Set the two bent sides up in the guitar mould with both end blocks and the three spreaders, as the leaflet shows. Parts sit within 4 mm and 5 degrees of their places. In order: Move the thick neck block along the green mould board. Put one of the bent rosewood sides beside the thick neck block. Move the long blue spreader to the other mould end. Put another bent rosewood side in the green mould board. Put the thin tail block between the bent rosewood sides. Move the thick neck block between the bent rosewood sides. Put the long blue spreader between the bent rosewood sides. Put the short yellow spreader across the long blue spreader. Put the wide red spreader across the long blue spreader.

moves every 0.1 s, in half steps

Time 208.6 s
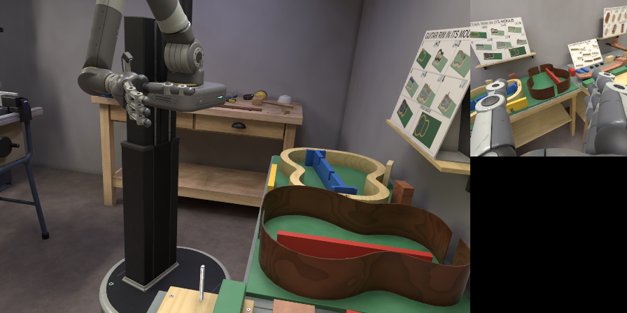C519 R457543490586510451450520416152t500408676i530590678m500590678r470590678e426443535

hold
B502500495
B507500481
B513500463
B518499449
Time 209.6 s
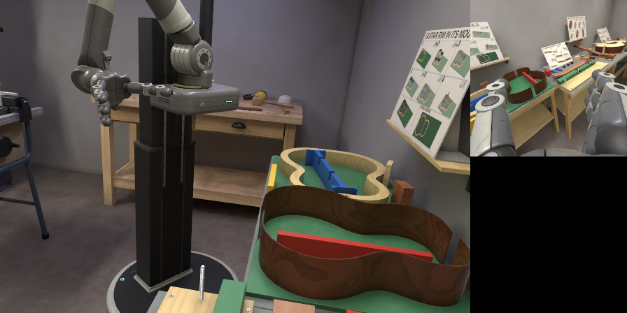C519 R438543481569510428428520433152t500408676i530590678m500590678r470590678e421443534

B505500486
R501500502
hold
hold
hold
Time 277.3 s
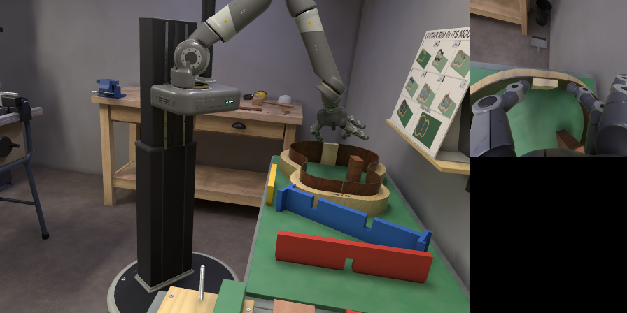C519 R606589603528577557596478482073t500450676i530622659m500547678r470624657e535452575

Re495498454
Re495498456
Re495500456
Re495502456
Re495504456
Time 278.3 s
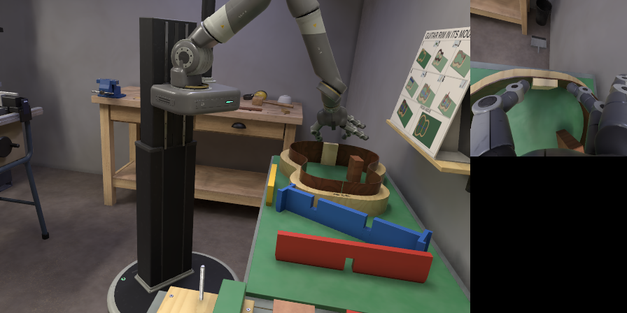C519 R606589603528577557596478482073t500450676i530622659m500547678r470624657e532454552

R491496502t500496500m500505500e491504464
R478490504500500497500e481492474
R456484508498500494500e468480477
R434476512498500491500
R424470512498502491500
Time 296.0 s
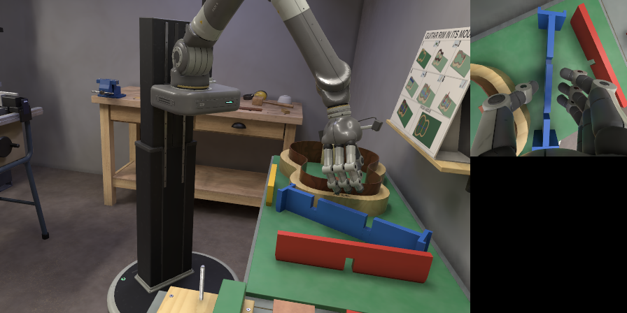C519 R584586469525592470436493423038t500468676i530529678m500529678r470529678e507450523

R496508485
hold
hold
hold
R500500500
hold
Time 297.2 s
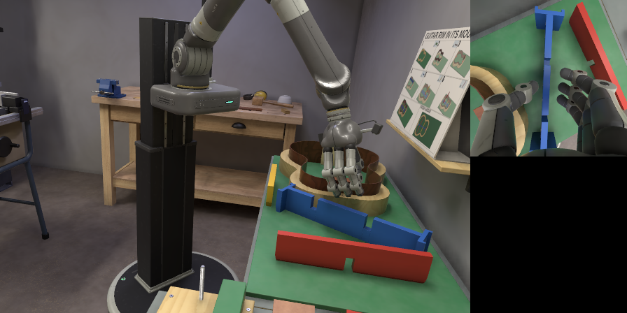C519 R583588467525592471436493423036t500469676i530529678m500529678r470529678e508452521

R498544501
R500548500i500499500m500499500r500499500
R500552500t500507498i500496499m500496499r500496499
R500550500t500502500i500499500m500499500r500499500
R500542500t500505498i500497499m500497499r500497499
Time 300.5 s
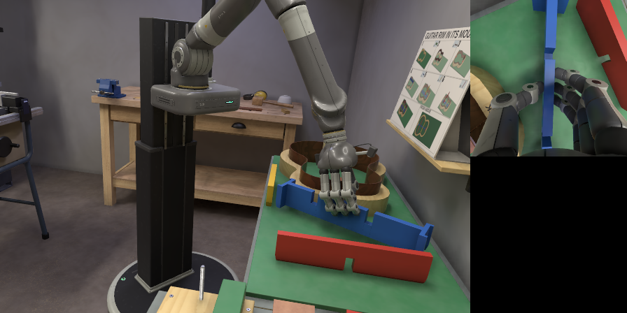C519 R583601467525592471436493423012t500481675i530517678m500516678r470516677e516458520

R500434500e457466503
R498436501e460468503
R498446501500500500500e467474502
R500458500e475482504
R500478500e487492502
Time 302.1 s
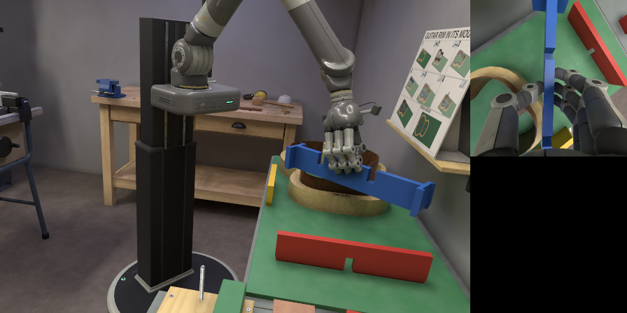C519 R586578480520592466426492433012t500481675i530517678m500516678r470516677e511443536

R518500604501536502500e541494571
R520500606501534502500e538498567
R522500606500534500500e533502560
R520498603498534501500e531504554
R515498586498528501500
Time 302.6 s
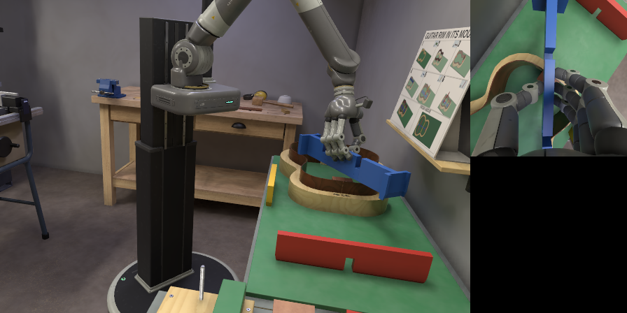C519 R591578511507592462407492464012t500481675i530517678m500516678r470516677e520442554

R513498568500522500500
R512500559501520502500e522508546
R512500559501520502500e527508570
R512500566500520500500e525510584
R513498568500522500500e523514583
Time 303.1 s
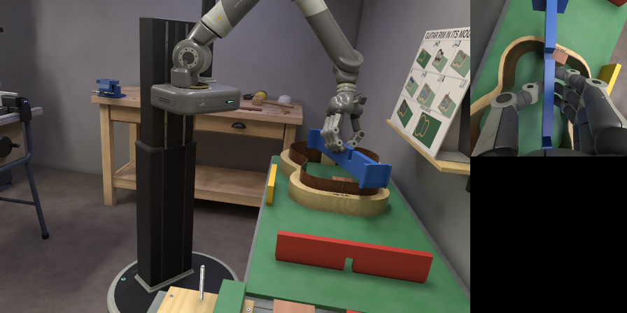C519 R594578529498592461402492484012t500481675i530517678m500516678r470516677e526445570

R513498568500524500500e521518584
R515498574500526500500e520524593
R515498584500526500500e518530597
R517498585500526500500e515534594
R515500576500526500500e514536585
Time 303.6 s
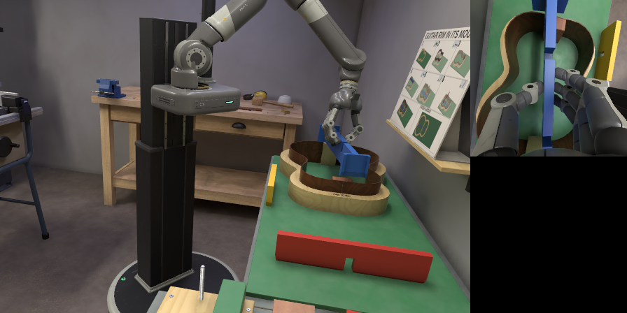C519 R598578551489592463401492509012t500481675i530517678m500516678r470516677e531452595

R511510552500518500500e513534560
R505518526500508500500e511526534
R500514507
R499504498500500500500
R499498498
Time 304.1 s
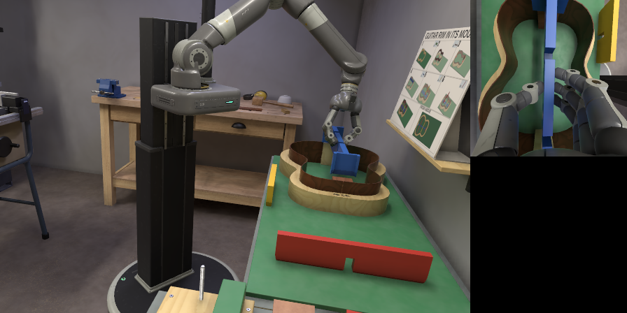C519 R600581558486592464402492518012t500481675i530517678m500516678r470516677e533457604

Rm500485494r500486495
hold
hold
R499504498
R498512497e507512510
R499518498501502502500e509518516
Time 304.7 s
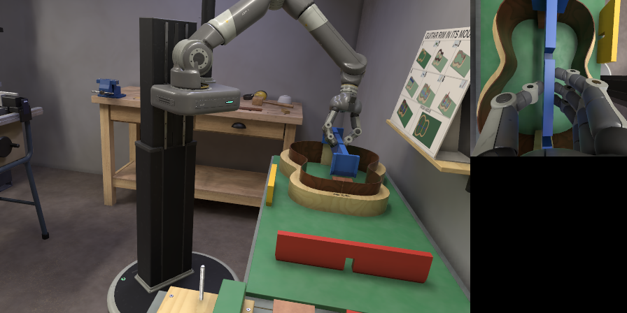C519 R599582558486592464402492518012t500481675i530517678m500516678r470516678e534458605

R498518501e509518516
R500520500e508518514
R499520498e508518514
R500512500e504510509
Re501502502
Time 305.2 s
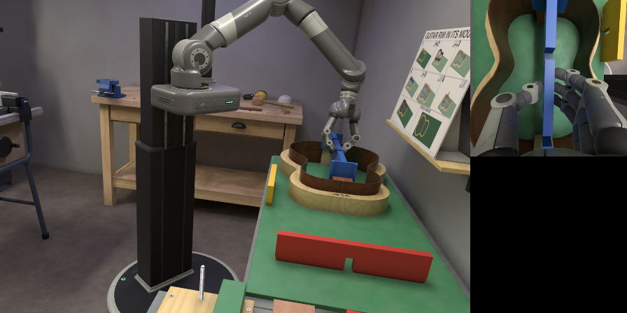C519 R599588558485592465402491518012t500481675i530517678m500516678r470516678e536463608

R499498498499500498500
hold
hold
R500508500
R500520500e508518511
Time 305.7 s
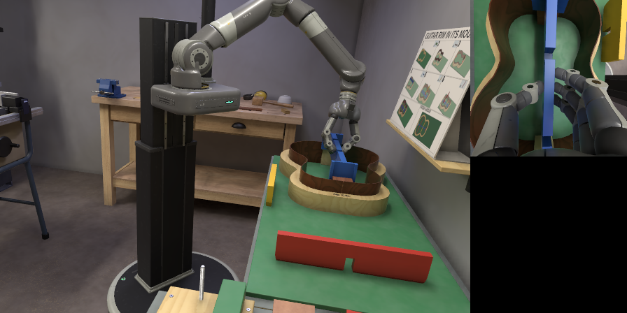C519 R599589558485592464402492518012t500481675i530517678m500516678r470516678e537463609

R500530500e513528520
R498536501e514534525
R498538501e512538526
R499538498e512540526
R500538500e511540524
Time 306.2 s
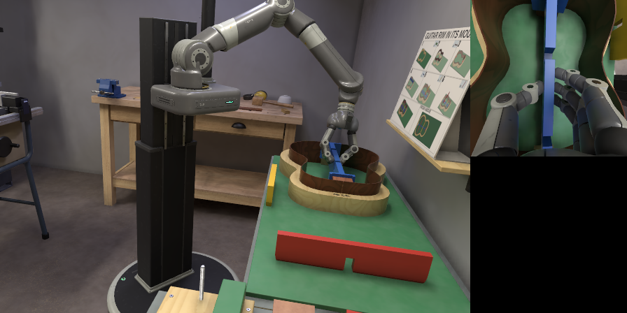C519 R599599558485592464402491519012t500481675i530517678m500516678r470516678e540473615

R500536500e510538523
R499528498e508530517
R498518501e505522514
R498510501
hold
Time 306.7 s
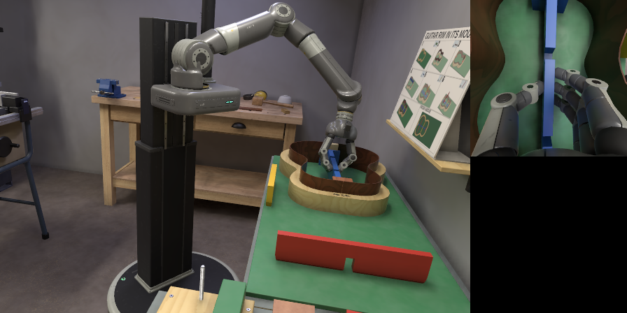C519 R599606558485592464402491518012t500481675i530517678m500516678r470516678e542481620

hold
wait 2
R499502498t500513495i500493498m500492497r500493497
Rt500501500i500499500m500499500r500499500e499508508
Rt500498500i500501500m500501500r500501500
Rt500497500i500503500m500503500r500503500
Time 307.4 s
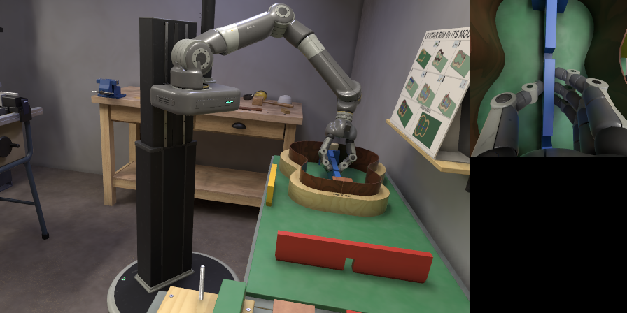C519 R599606558485592464402492518014t500479676i530518678m500517678r470517678e542481620

Rt500497500i500504500m500504500r500504500
Rt500492500i500509500m500510500r500510500
Rt500489500i500510500m500511500r500511500
Rt500492500
hold
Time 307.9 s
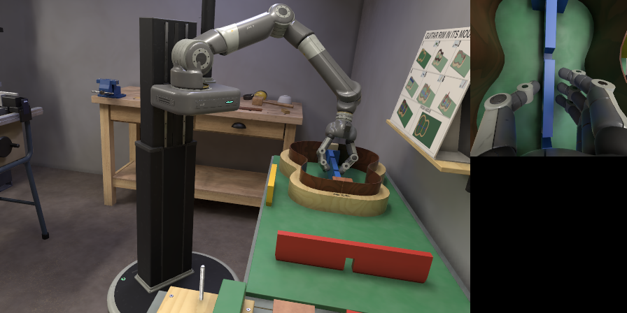C519 R599606558485592464402492519032t500471676i530527678m500527678r470526678e542481620

hold
R500482500e494500512
R500462500e486494518
R500442503e480476513
R497426500
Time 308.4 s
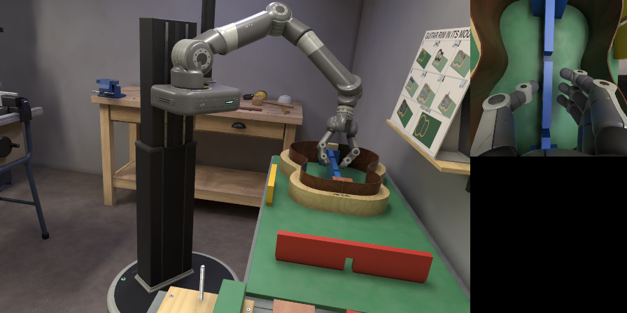C519 R599601558485592464402492519038t500468676i530529678m500530678r470529678e539479623

R494414495
R482416486
R459438469501500502500
R437464450501500502500
R426484438
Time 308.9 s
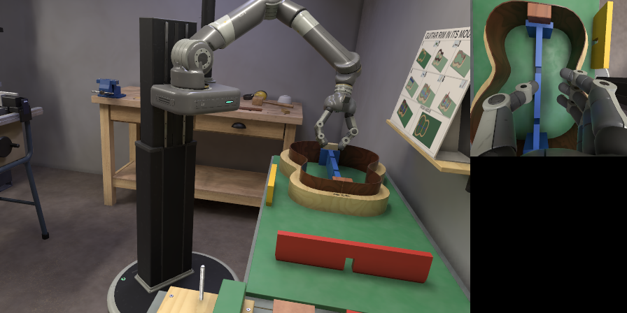C519 R593581553486593465402492518038t500468676i530529678m500530678r470529678e530464621

R420494437502498499500
R417500437
R418500434502500499500
R419500436
R420498437
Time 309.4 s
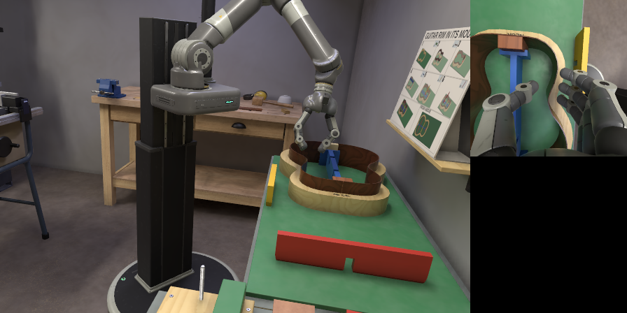C519 R569580533488593467402493517038t500468676i530529678m500530678r470529678e525453612

R419500439500500500500e485464451
R420502437502498499500e488464444
R420510437e495474446
R421516439
R432522446
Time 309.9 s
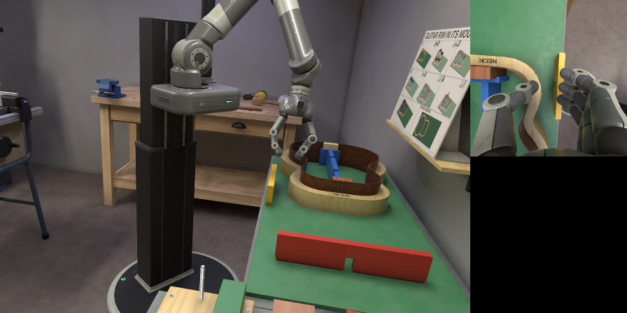C519 R547582516488594468401493516038t500468676i530529678m500530678r470529678e523445597

R443524455
R458520467
R472514479
R487506490500500500500
hold
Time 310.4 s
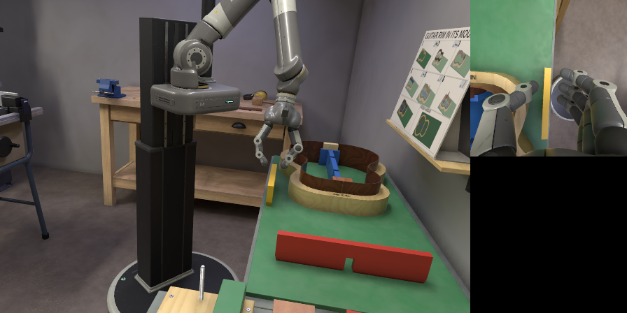C519 R537587508488594468401493516038t500468676i530529678m500530678r470529678e525444588

hold
R498514501t500504500i500496500m500496500r500496500
R497530500i500495500m500495500r500495500
R499542498t500505500m500495500
R500548500t500502500i500499500m500499500r500499500
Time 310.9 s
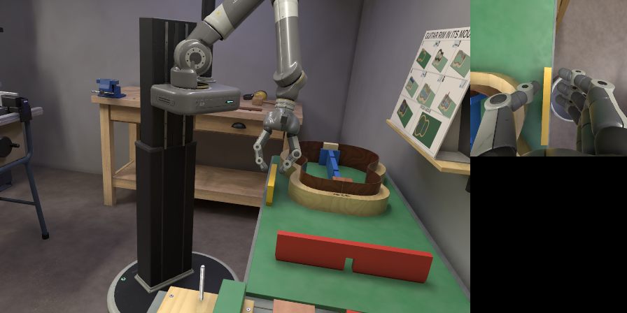C519 R537593508488594467402493516031t500472676i530525678m500526678r470525678e529447585

R500548500t500508498i500496499m500496499r500496499
R500546500t500502500i500499500m500499500r500499500
R500538500t500506498i500496499m500496499r500496499
R500530500t500498501i500501500m500500501r500501500
R498516501
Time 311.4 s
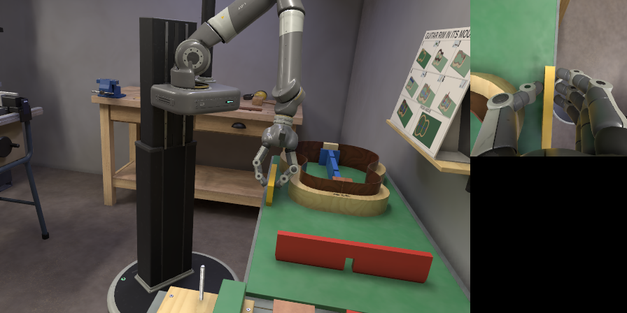C519 R537604508488594467402493516023t500477675i530523677m500523678r470523677e536454579

hold
Rm500501500
R500500500
hold
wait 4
Rt500505500i500496501m500494500r500496501
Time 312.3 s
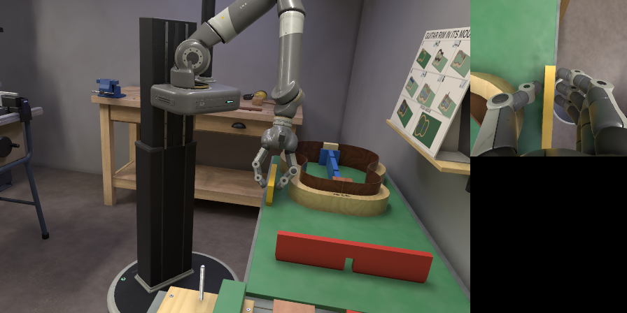C519 R536605508488594468402493516026t500474676i530524678m500524678r470524678e536454578

hold
Ri500496500r500496500
Rt500505500i500494500m500494500r500494500
Rt500505500i500494500m500494500r500494500
Rt500499500m500499500
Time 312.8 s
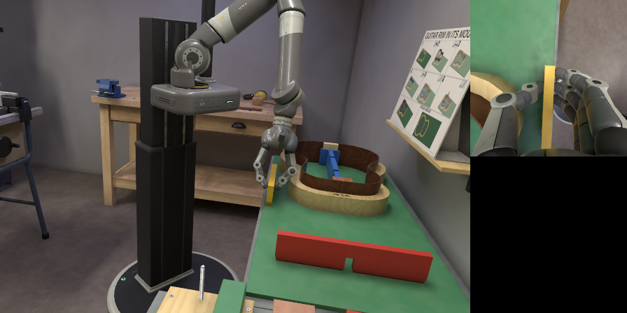C519 R536605508488594467402493516014t500479676i530518679m500517679r470517679e536454578

R502502499t500501499i500499499m500498499r500499499
Rt500511496i500495498m500494498r500496498
Rt500521491i500491496m500489496r500491496
Rt500528487i500486495m500485494r500487495
Ri500486494r500486495
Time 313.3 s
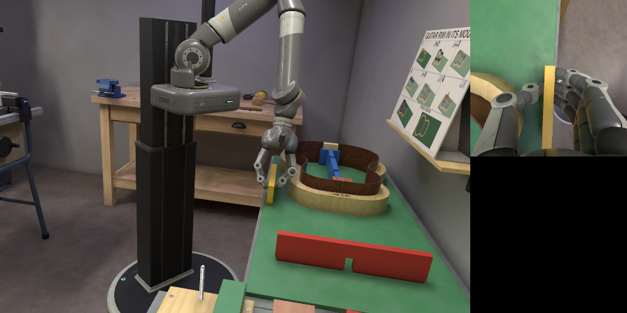C519 R537605508488594467402493516012t500482675i530517678m500517678r470517678e537454578

Rm500484494
Ri500485494
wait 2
R498486501
R498472501
R498456501
R500444500
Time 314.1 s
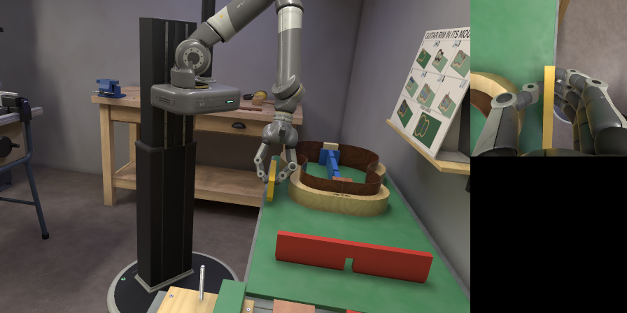C519 R536600508488594467401493516011t500482675i530517678m500517678r470517678e533451581

R502436499
R500436500
R498446501e464474522
R500462500e472482513
R500480497
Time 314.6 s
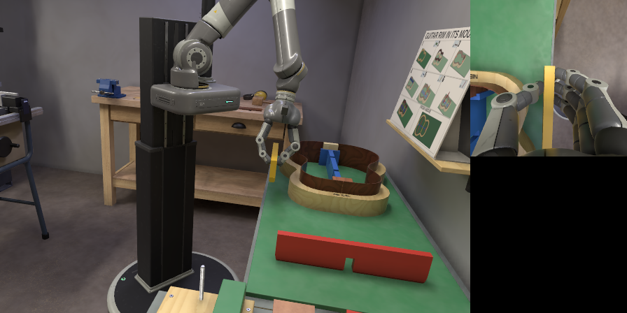C519 R536585508489594467401494516011t500482675i530517678m500517678r470516678e523443589

hold
hold
hold
R503474500503500500500
R511454502504496502500
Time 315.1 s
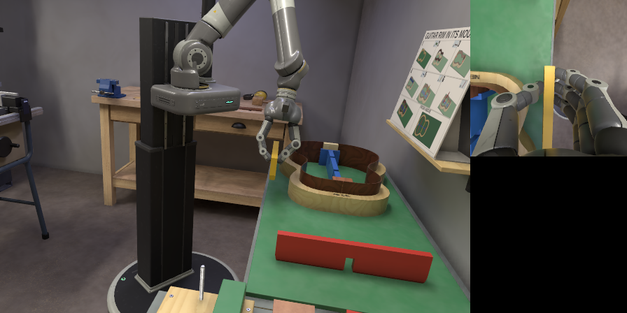C519 R537582508488594468402493516011t500482675i530517678m500516678r470516678e521442590

R530462507503482500500
R551484511500470500500
R564496515500466500500
R566500518501464502500
R565498516500464500500
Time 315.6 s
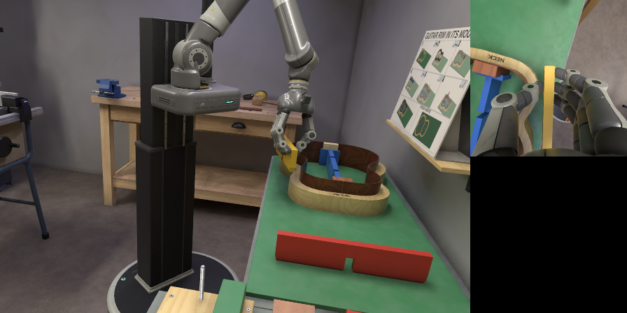C519 R551577511496594467401492490011t500482675i530517678m500516678r470516678e517439591

R563498517502464499500
R564500522502462499500
R564500522502462499500
R562498523502464499500
R562498523500464500500t500525488i500486495r500485494
